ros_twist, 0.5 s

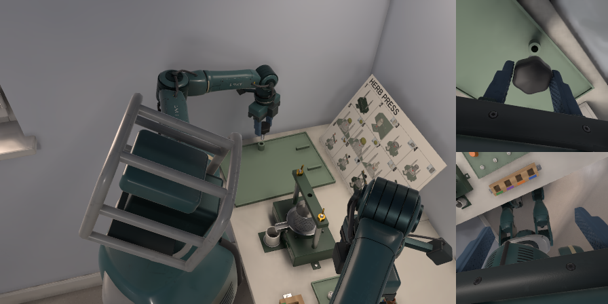R 327 -132 512, 0 0 -100, 0 -100 0, 110. L 294 647 121, 2 0 -100, 70 71 1, 48. Base. Camera 121 -436 1151, 3 69 -73, 100 -6 -1

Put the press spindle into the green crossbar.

right_twist: {linear: {x: 0.000, y: 0.000, z: 0.000}, angular: {x: 0.00, y: 0.00, z: 0.00}}
right_gripper: {position: 0.110}
left_twist: {linear: {x: 0.034, y: -0.141, z: 0.113}, angular: {x: -0.02, y: 0.00, z: 0.60}}
left_gripper: {position: 0.036}
cmd_vel: {linear: {x: 0.000, y: 0.000}, angular: {z: 0.000}}
